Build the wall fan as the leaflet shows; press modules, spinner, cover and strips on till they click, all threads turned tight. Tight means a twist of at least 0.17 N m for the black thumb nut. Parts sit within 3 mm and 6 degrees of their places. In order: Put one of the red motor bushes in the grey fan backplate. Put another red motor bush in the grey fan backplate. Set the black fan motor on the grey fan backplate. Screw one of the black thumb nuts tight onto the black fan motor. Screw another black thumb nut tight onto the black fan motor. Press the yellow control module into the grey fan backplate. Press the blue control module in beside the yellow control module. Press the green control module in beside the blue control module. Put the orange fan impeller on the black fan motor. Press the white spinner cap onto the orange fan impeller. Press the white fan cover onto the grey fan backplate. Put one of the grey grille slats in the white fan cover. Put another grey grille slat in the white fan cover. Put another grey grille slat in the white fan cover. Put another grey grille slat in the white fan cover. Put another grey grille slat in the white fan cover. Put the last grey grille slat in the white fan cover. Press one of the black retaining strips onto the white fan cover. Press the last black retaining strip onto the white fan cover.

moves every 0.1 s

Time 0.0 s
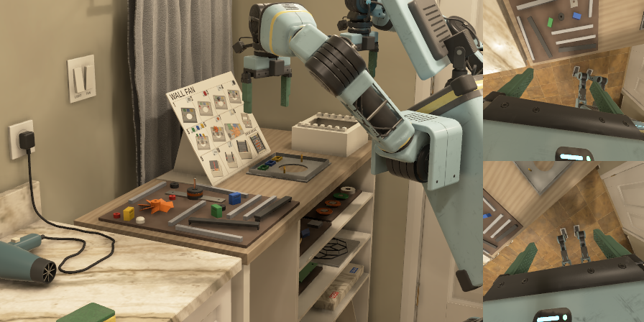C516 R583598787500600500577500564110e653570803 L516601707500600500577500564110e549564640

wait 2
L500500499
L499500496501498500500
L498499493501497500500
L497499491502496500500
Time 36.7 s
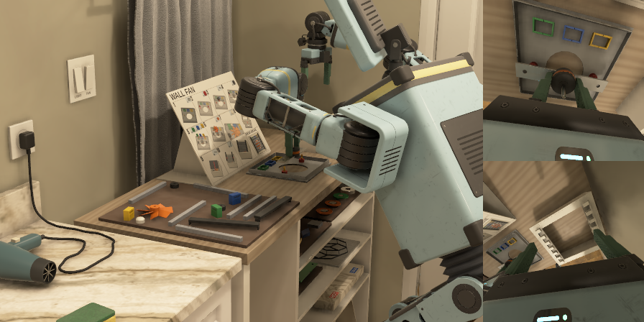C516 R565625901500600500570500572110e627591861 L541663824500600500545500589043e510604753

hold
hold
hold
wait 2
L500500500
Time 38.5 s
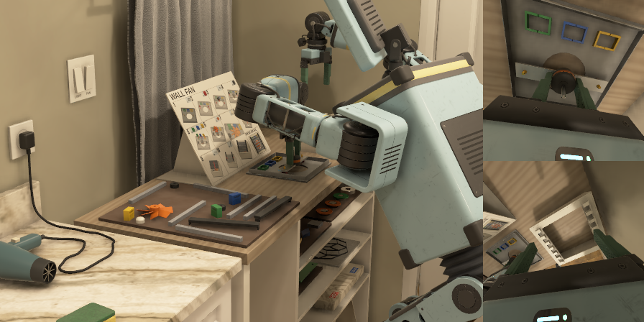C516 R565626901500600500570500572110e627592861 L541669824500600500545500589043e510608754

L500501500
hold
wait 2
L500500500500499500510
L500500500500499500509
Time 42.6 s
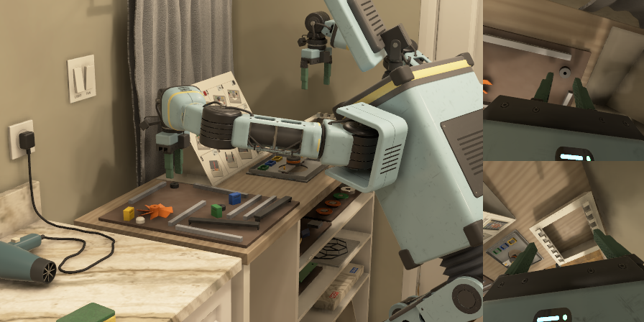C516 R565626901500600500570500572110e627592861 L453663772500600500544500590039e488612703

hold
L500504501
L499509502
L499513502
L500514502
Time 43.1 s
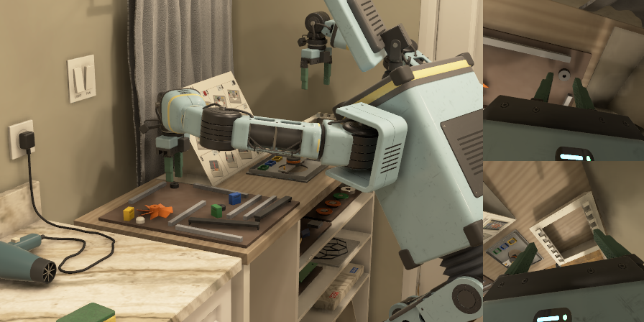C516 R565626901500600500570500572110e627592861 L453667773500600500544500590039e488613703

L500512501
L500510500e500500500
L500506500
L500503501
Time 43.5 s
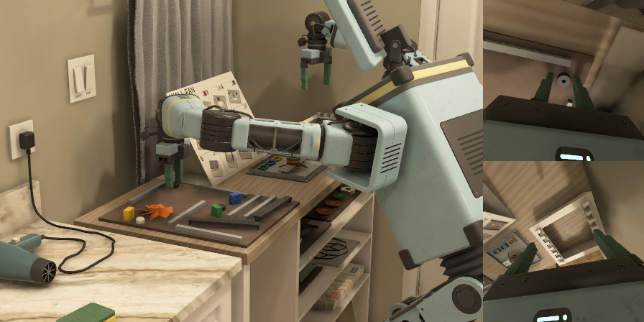C516 R565626901500600500570500572110e627592861 L453671773500600500544500590039e488614704

hold
L500501500500500500461
hold
hold
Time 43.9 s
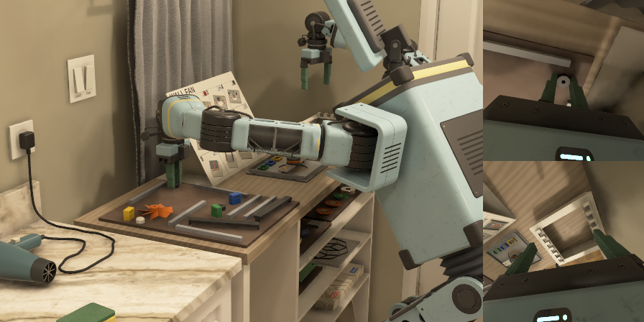C516 R565626901500600500570500572110e627592861 L453671773500600500544500590024e488614704

hold
hold
hold
L503494495
L507487490
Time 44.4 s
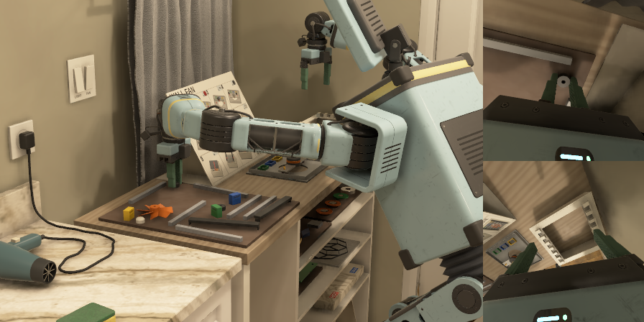C516 R565626901500600500570500572110e627592861 L454670772500600500544500590024e488614703

L515482487500498500500
L524480487500495500500
L535481492500491500500
L543482500500489499500
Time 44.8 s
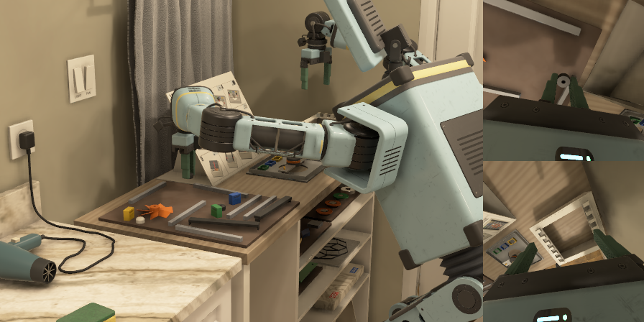C516 R565626901500600500570500572110e627592861 L466662767499600501535500594024e488611694

L547486509499487499500e502489498
L547489516499486499500
L546493521500486499500
L545495523500486499500
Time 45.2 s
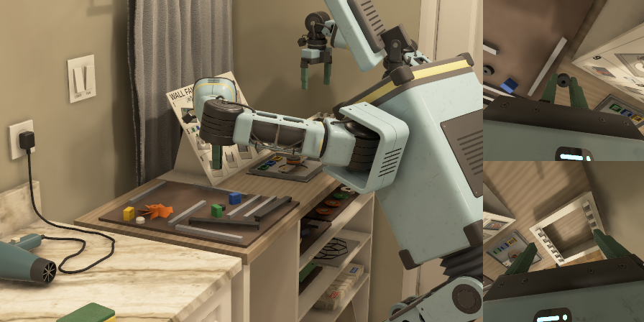C516 R565626901500600500570500572110e627592861 L486657775500600500515500599024e489607696

L545497525500485499500e502492525
L545499526500485500500e504489529
L543500527500486500500
L542501528500486499500
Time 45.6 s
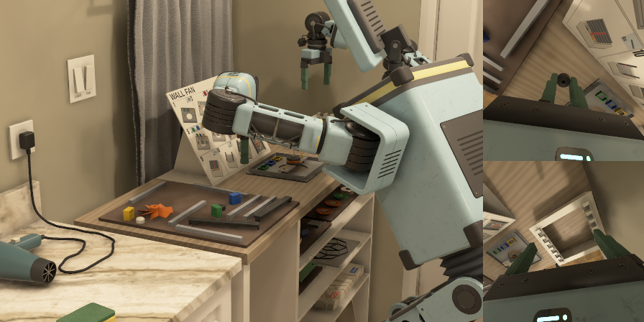C516 R565626901500600500570500572110e627592861 L505657786500600500493500600024e490603709

L541502529500486499500
L541504530500486500500
L540505530501486500500e513494538
L537506529501487500500e514495535
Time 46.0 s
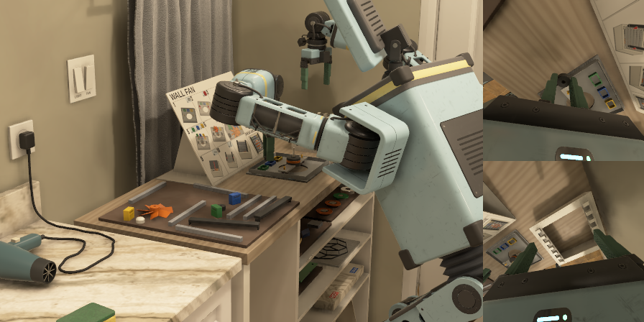C516 R565626901500600500570500572110e627592861 L523659799500600500473500596024e494602725

L531507525500488500500e514498532
L526510520500491500500
L518511514501494500500
L510511508501496500500
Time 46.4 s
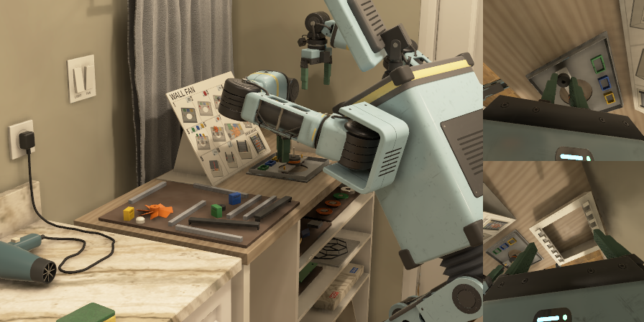C516 R565626901500600500570500572110e627592861 L533663807500600500461500592024e499602737

L504507504
hold
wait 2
L500500500
L500502500
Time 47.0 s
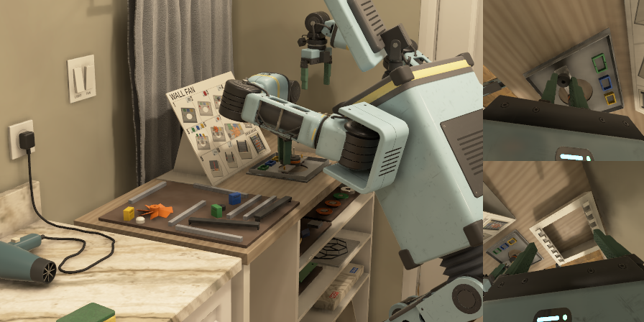C516 R565626901500600500570500572110e627592861 L533665808500600501460499592024e500603738

L500504500
L500504500
L500504500
L500505500
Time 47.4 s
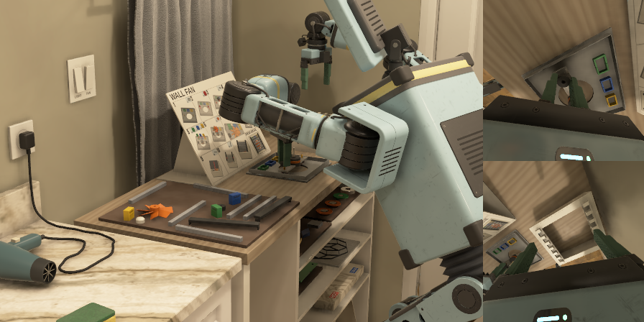C516 R565626901500600500570500572110e627592861 L533666808500600501460499592024e500604738

L500505500
L500505500
L500504500
hold
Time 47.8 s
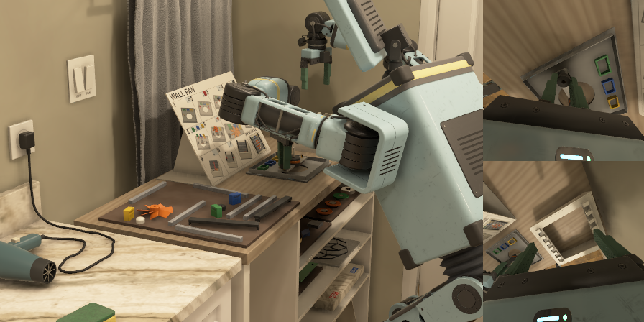C516 R565626901500600500570500572110e627592861 L533668808500600501460499592024e500605739

hold
L500501500500524500500
L500501500500548500500e499505500
L500501500500557500500
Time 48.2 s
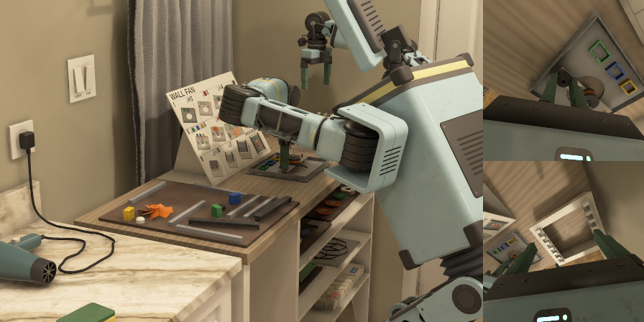C516 R565626901500600500570500572110e627592861 L533668808500600500504500600024e499606739

L500501500500557500500e499507501
L500501500500558500500
L500501500500558500500e499505500
L500501500500558500500
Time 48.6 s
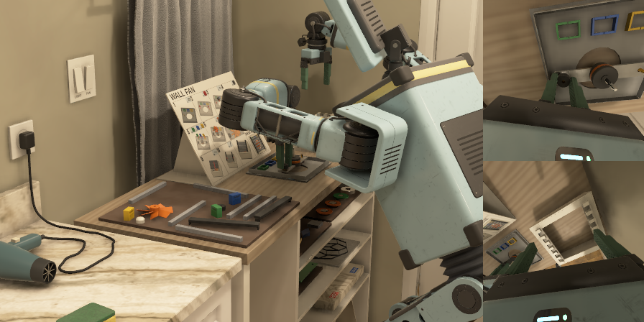C516 R565626901500600500570500572110e627592861 L533668808500600500579500561024e499609739

L500502500500557500500e499506500
L500501499501557500500
L500501499501558500500e499503499
L500501500500558499500
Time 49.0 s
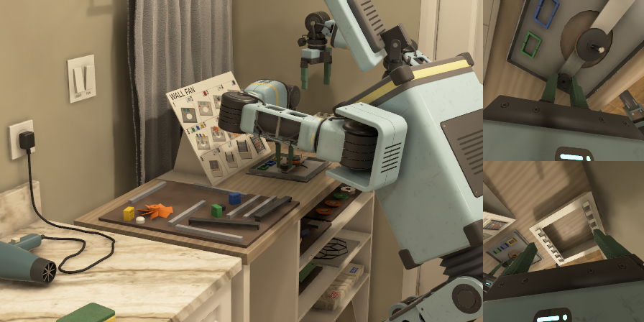C516 R565625901500600500570500572110e627592861 L533668808500600500598500480024e498611739

L500502500500558500500
L500502500500557500500e499506500
L500502500500557500500
L500502500501558500500e499504499
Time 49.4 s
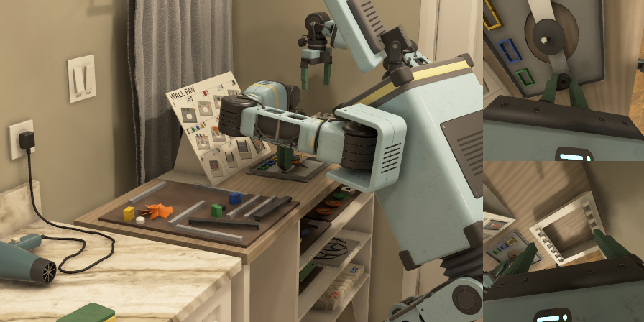C516 R565626901500600500570500572110e627592861 L533668808500600500548500412024e498613739

L500502500500557499500
L500502500500557500500e499504499
L500502500501558500500
L500502500501558500500e499504499
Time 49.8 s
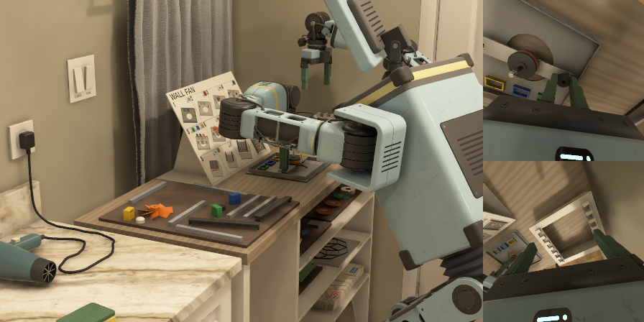C516 R565626901500600500570500572110e627592861 L533668808500600500464500407024e498615739

L500502500501558500500
L500502500501557499500e499501498
L500502500501557499500
L500502500501557499500
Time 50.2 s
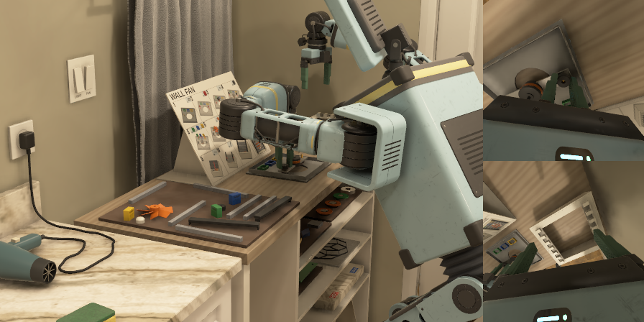C516 R565626901500600500570500572110e627592861 L533668808499600500406499466024e498615739

L500502500500554499500
L500502500500534499500
hold
hold
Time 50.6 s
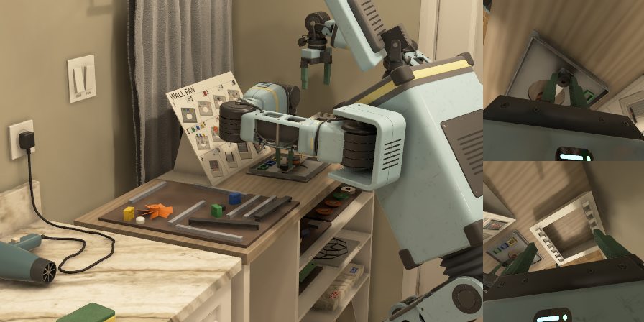C516 R565626901500600500570500572110e627592861 L533668808499600500400499507024e498617739

L500501500500500499500
hold
L500502500500500499510
L500501500500499499508
L500501500
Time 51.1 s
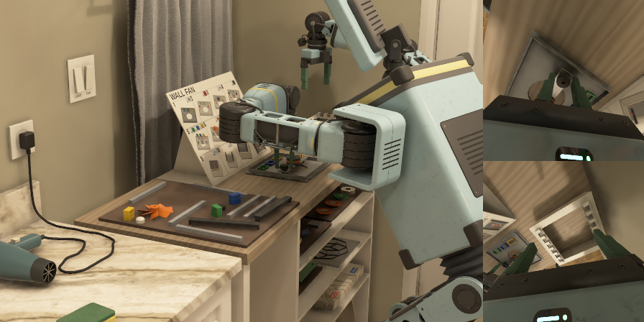C516 R565626901500600500570500572110e627592861 L533669808500600500400500507032e498617739

hold
L500500500500496500500e500497500
L500499500500476500500e500496500
L500499500500454500500
